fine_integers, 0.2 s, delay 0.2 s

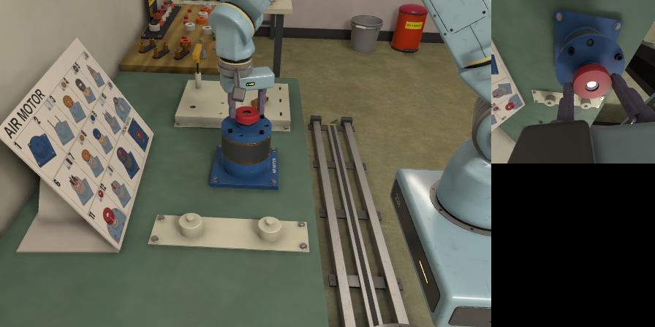R 519 -183 133, 0 0 -100, -94 -34 0, 51. Base. Camera 463 624 574, 3 -81 -58, -100 -5 2
51858,-18276,13294,-25736,18005,-73,5131,0,0,0

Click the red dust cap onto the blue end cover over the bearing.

51921,-18316,12220,-25738,18003,-78,4159,-1,4,1
